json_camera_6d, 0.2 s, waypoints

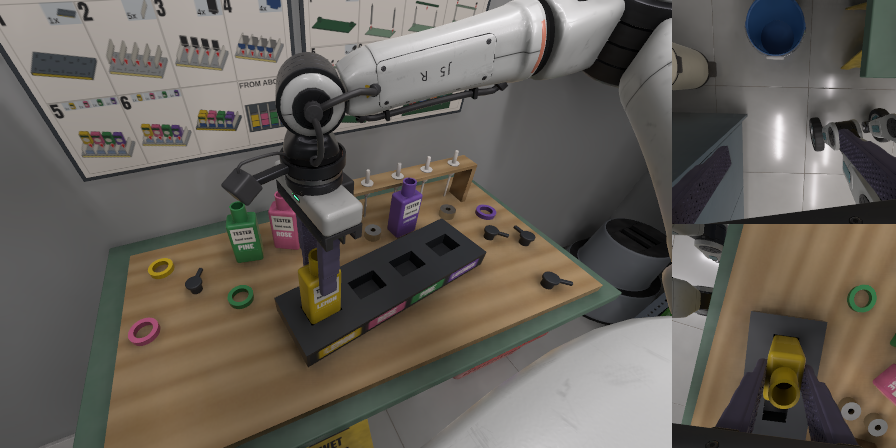R -24 74 458, 0 75 67, -52 -57 64, 39. L -400 386 182, 0 75 67, 85 -35 40, 128. Base. Head -32 42. Camera 507, 0 -75 -67
{"right": {"position": [-0.024, 0.074, 0.458], "rotation": [-0.854, 0.346, -0.389, -0.521, -0.569, 0.637], "gripper": 0.039}, "left": {"position": [-0.400, 0.386, 0.182], "rotation": [-0.530, -0.565, 0.632, 0.848, -0.354, 0.395], "gripper": 0.128}, "base": [0.000, 0.000, 0.000], "head": [-0.559, 0.729]}

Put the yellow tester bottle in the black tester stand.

{"right": {"position": [-0.024, 0.085, 0.468], "rotation": [-0.853, 0.347, -0.389, -0.522, -0.569, 0.635], "gripper": 0.024}, "left": {"position": [-0.400, 0.386, 0.182], "rotation": [-0.530, -0.565, 0.632, 0.848, -0.354, 0.395], "gripper": 0.128}, "base": [0.000, 0.000, 0.000], "head": [-0.558, 0.729]}
